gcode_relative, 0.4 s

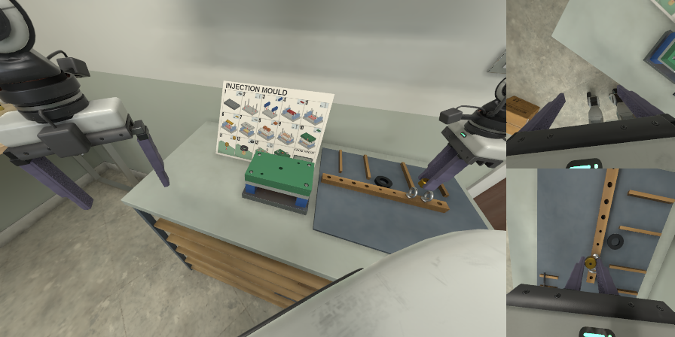R 240 -618 123, 0 -1 -100, 75 -66 0, 27. L 436 115 223, 0 0 -100, 0 -100 0, 128. Base. Camera 145 -32 489, 65 -28 -70, -39 -92 0

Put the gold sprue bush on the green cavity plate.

T1 G91 G1 X51.4 Y82.5 Z10.6 A0.0 B0.0 C0.0 S0.0
